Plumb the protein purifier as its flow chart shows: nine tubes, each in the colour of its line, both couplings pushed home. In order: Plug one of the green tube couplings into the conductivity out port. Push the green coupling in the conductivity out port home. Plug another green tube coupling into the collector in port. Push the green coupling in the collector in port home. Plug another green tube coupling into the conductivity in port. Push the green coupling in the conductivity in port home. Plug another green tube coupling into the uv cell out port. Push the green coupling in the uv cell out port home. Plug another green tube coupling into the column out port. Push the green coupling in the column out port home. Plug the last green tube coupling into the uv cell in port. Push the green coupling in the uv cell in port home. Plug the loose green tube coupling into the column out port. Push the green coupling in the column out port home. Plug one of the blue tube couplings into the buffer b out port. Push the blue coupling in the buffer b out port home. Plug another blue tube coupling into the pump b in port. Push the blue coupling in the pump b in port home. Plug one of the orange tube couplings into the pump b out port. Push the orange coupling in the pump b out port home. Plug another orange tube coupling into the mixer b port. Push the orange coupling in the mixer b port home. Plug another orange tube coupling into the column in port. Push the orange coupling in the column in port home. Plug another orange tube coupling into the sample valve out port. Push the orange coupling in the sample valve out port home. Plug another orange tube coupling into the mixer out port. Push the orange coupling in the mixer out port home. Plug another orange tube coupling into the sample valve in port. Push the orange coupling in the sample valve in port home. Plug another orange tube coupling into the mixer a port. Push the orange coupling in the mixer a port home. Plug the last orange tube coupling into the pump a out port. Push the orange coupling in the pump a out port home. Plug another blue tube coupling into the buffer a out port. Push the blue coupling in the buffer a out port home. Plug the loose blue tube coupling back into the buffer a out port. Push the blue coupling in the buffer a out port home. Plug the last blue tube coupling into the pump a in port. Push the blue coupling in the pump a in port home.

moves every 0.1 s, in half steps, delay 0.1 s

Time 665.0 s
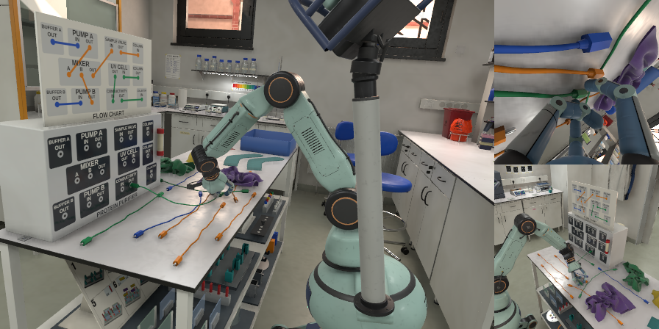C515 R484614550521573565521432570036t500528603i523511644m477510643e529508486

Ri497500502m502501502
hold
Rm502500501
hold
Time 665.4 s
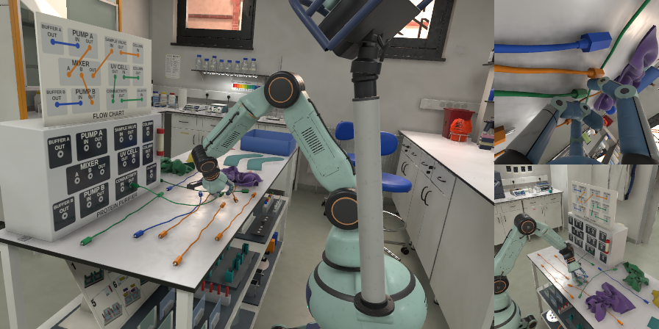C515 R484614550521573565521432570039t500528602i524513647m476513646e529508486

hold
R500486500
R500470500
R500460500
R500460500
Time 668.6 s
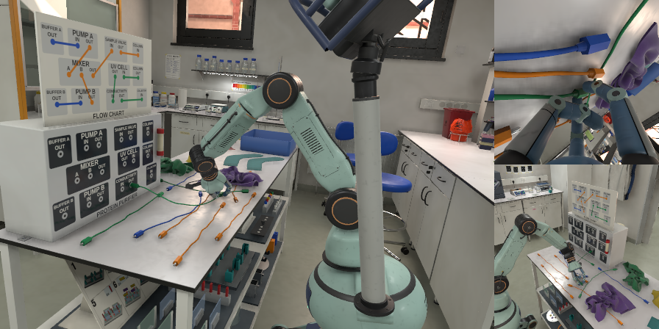C515 R484613550523573565525431569024t500528602i514509648m487509647e528509486

Ri491492495m511493493
Rm511495494
Rm510496495
Ri491492495
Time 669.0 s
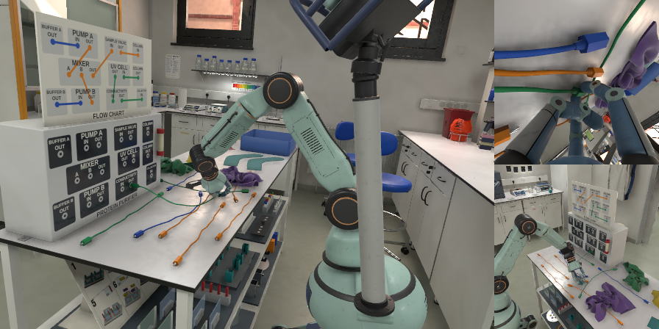C515 R484613550523573565525431568021t500528602i514508647m489505644e528509486

hold
hold
R500504500
hold
hold
R499504499
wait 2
Ri491496498m511495496
Ri480489487m520491487
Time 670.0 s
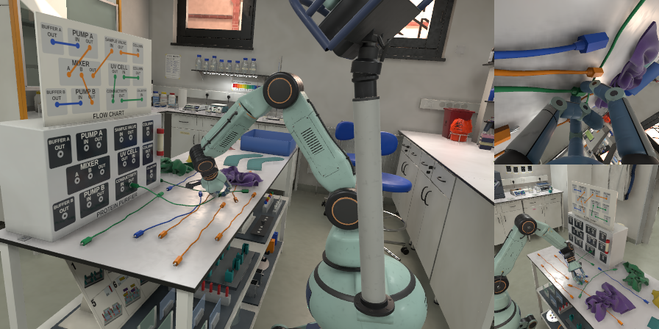C515 R484613550523573565525431568021t500528602i514507647m489504644e528508486

Rm520491487
hold
Ri481492489
Ri481493489m520493488
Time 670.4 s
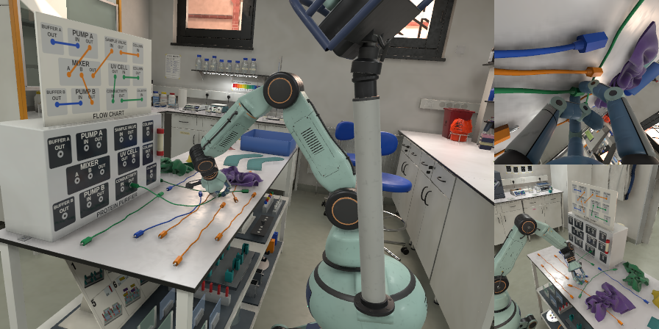C515 R484613550523573565525431568019t500528602i513505646m489503644e528508486

hold
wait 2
R499478499499496501500
R496450499499490501500
R486434500499474501500
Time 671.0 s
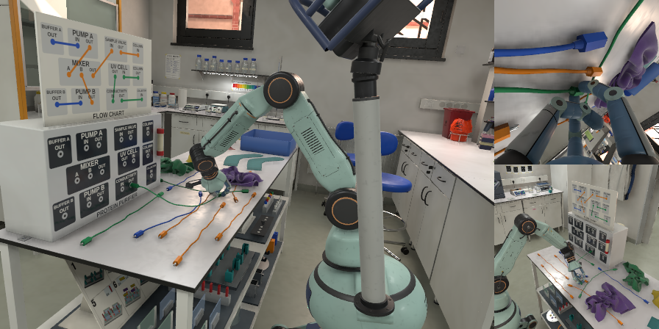C515 R483610550521573565523432569018t500528602i512503645m490498643e532506485

R473436501500458503500
R459448501500450503500
R450462501499448504500
R450476501499450504500
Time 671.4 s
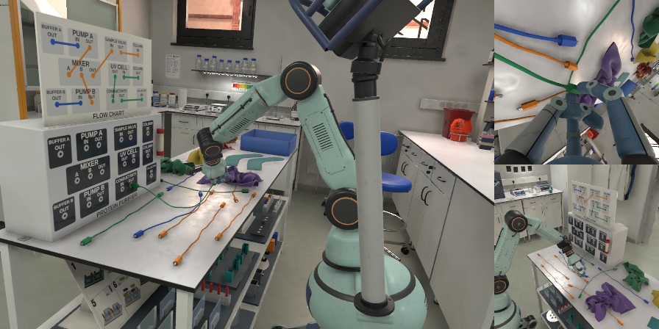C515 R476597550499573568502432573018t500528602i511503644m490496643e542500481

R450478501499448504500
R453482501497448503500
R455484500497450503500
R456486498497452503500
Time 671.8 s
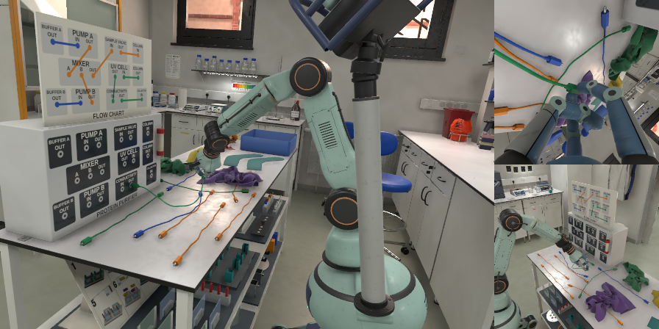C515 R465593550473574561476433570017t500528602i511502644m490496643e547497481

R459488496496454504500
R466490497497462503500
R472490497497468503500
R477494497499474501500
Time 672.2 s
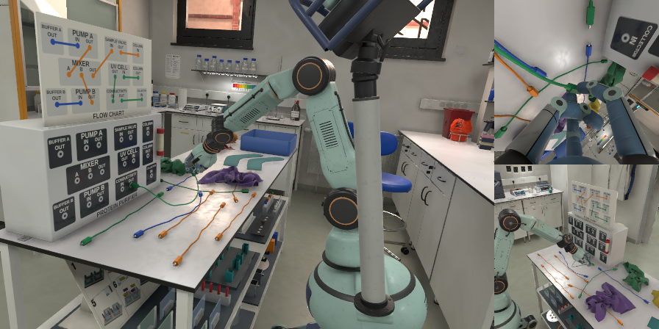C515 R457590549456574550458434562018t500528602i511502644m490496643e548497481

R480498497499478501500
R482502496499480501500
R483502497499482501500
R484502498500484500500
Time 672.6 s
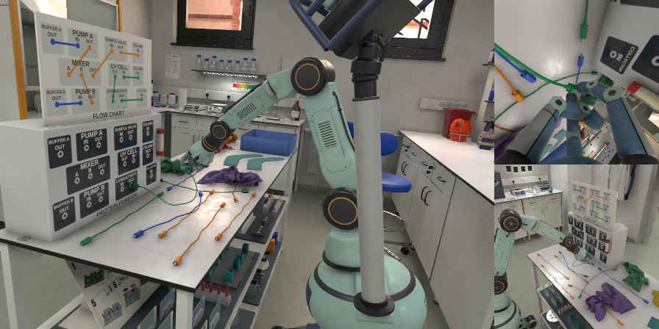C515 R452590548447575541448434554018t500528602i511502644m490496643e547498483

R484504498500484500500
R483506500500482500500
R480506500499480501500
R476508501497478500500
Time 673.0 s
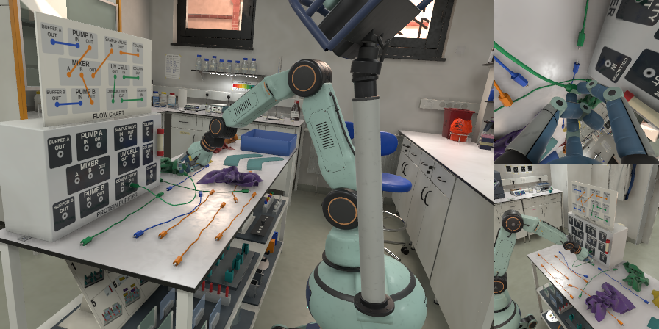C515 R448591548442575533441434547017t500528602i511503644m490496643e545499485

R470512504497474500500
R458518508497466500500
R445524515497458503500
R435526519497460503500
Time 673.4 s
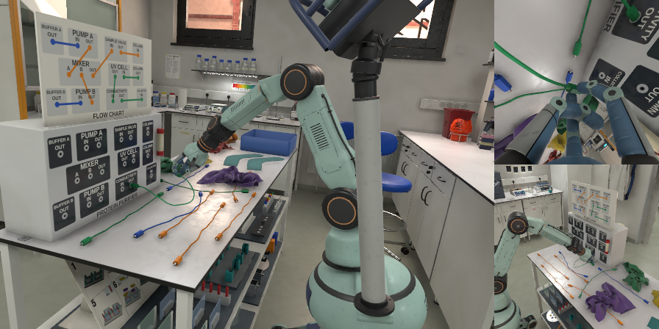C515 R440594548437575518432435534018t500528602i511502644m490496643e537505493

R432522519499470501500
R441516517500482500500
R456508512
R475504506
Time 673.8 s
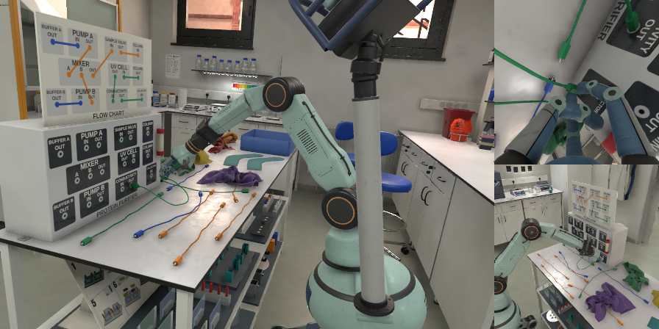C515 R428598552434575505427435521018t500528602i511503644m490496643e530512500

hold
R499498501
hold
R504498499
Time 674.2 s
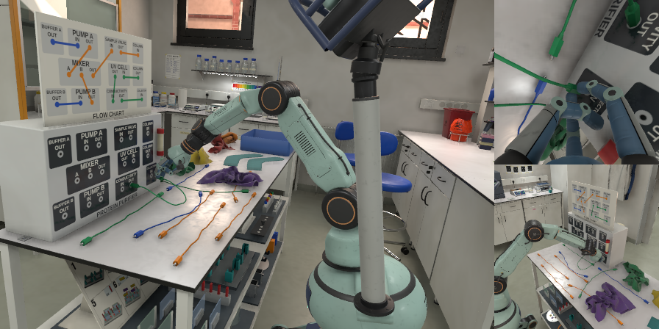C515 R425598552434575505427435521018t500528602i511502644m490496643e527514501

R523496494500504500500
R544494488500510500500
R564492479500526500500
R575494476503540500500
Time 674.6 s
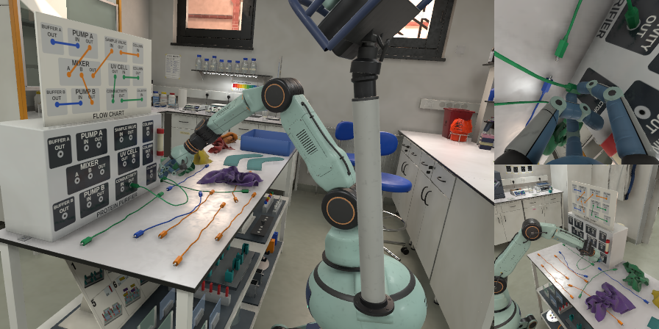C515 R431597551434575509429434525018t500528602i511503644m490496643e533508496

R568498478504542499500
R552502482503538497500
R535502490501530499500
R524502493501522499500
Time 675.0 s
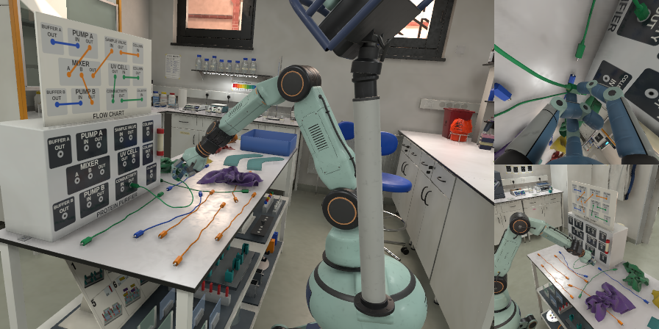C515 R444597547440575529439434544017t500528602i511503644m490496643e541501488

R517502494501516499500
R513500496500512500500
R511500497499510499500
R511500497500510497500
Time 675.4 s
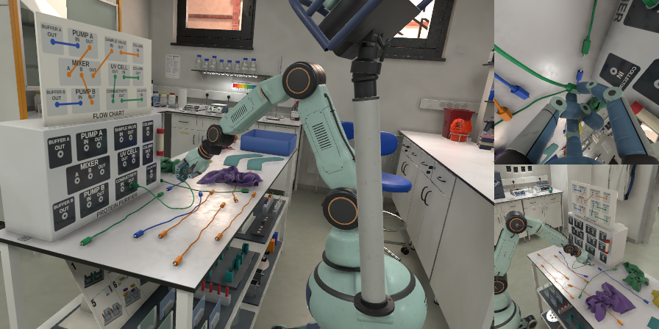C515 R447597546443574535444434549018t500528602i511503644m490496643e542500486

R511502497501510499500
R511502497500510500500
R513500496500512500500
R513500496501514499500
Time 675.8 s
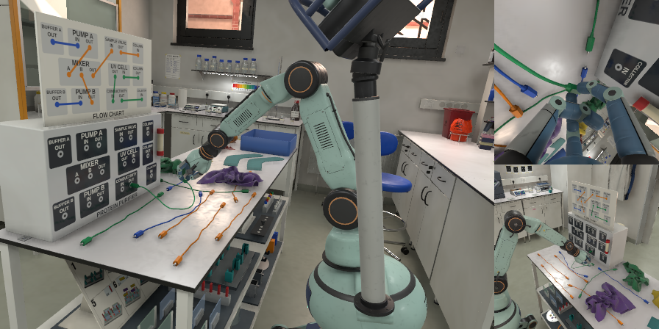C515 R450597546446575539447434553018t500528602i511503644m490496643e543500485

R517500494501518499500
R523502494501524499500
R535502493501534499500
R545502492503546497500
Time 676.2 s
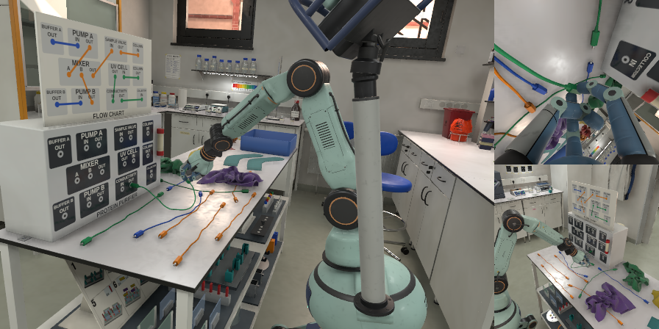C515 R454597545453575547454434559018t500528602i511503644m490496643e545499483

R551502492503554497500
R555504493503560497500
R559506498504562496500
R561508505503560494500
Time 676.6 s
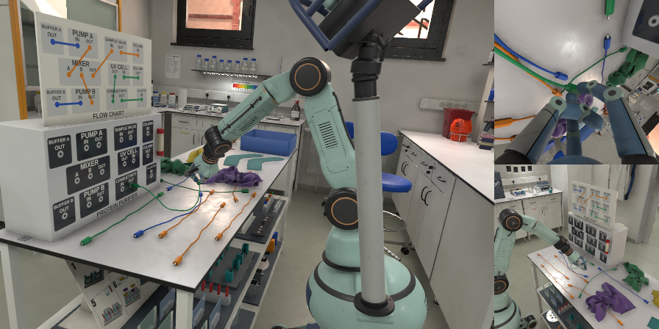C515 R466598544475574562479433571018t500528602i511503644m490496643e545498480

R562512514501562496500
R561522524501562496500
R548540534500556494500
R534556537500550494500
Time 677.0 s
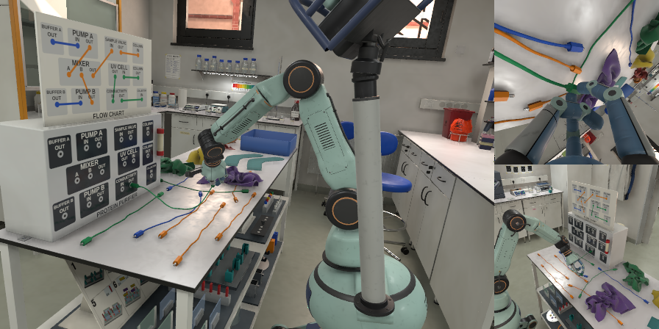C515 R480600547506574567510432573017t500528602i511503644m490496643e540501481

R520558526500532497500
R508550511501516499500
R503528503
R500512500
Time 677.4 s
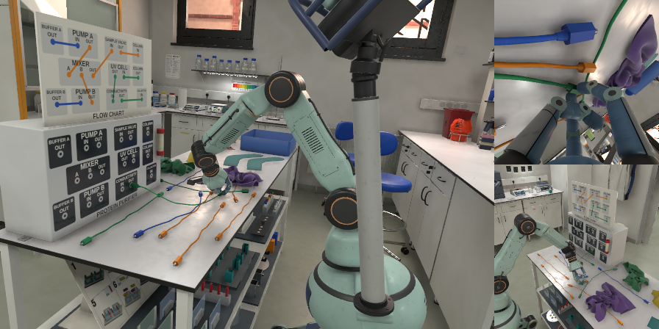C515 R485612553525573564527432568017t500528602i511504644m490496643e528509487

hold
hold
Ri500501498m499503499
Ri510506498m490506499
Ri510506498m490506499
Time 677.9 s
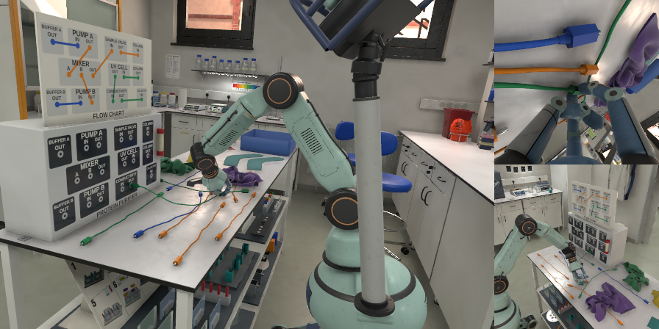C515 R485612552525573564527432568018t500528602i511505644m490498643e528509487

Ri511505497m489504498
Ri510505501m488503498
Ri504502503m486507502
Ri500501504m495508505
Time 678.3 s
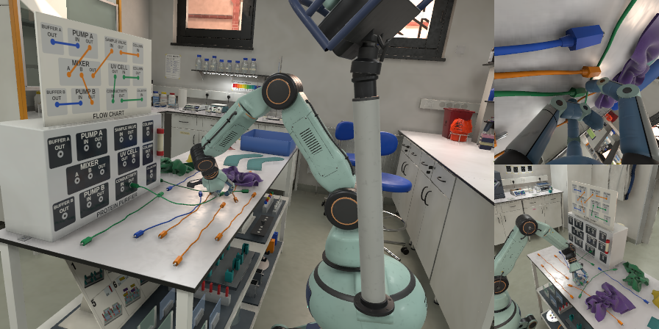C515 R485613553525573564527432568035t500528602i523512642m479503640e528509488

Ri498500503m502507506
hold
Ri499500501m504502502
hold
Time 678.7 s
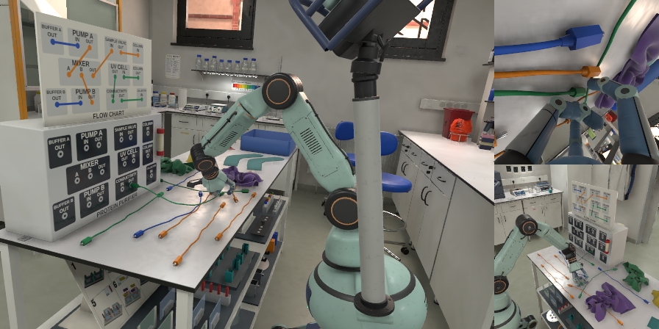C515 R485613553525573564527432568040t500528602i524513646m475512646e528509488

hold
R500486500m501500500
R500470500
R500462500
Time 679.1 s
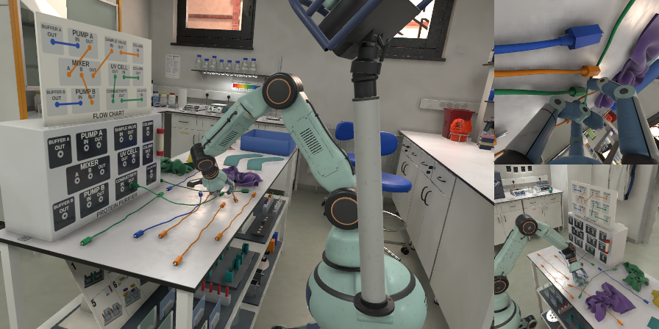C515 R485612553525573564527432568039t500528602i523513646m477513647e529509487

R500464500
R500476500
R500492500
hold
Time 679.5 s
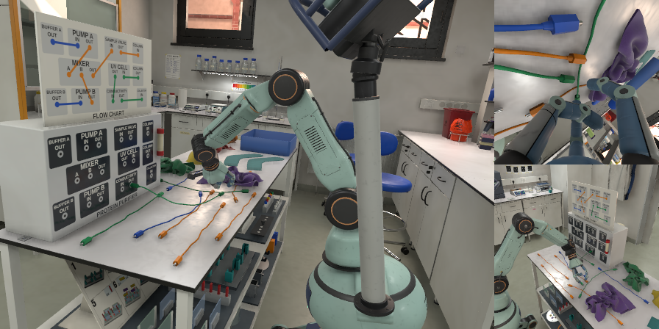C515 R485605552525573564527432568038t500528602i523513646m477513646e532506486

hold
Ri495497500m505497500
hold
Rm504498500
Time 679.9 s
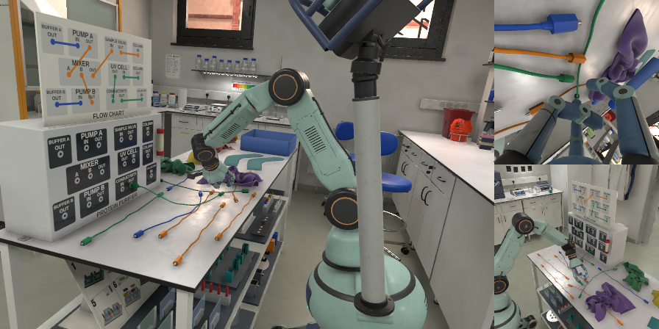C515 R485605553525573564527432568033t500528602i520511647m480511647e532506486

hold
hold
hold
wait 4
R496510496500502500500
